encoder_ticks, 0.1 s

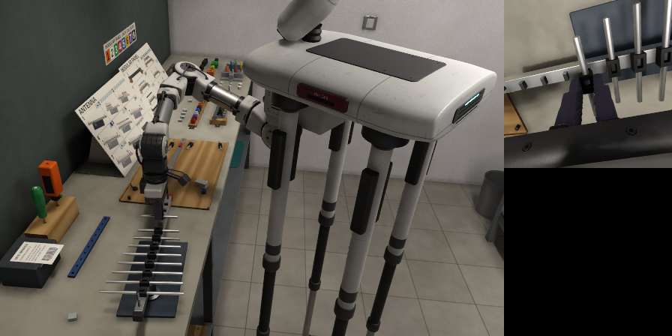R joints -12 107 -92 120 104 -80 88, 361 399 134, 1 0 -100, -68 73 0, 15. Torso joints 677. Base. Camera -475 970 917, 55 -64 -53, -74 -67 4
1908,3269,1001,3419,3228,1141,3055,15,677,0,0,2048

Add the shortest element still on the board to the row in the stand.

1903,3263,997,3415,3227,1144,3058,0,678,0,0,2048
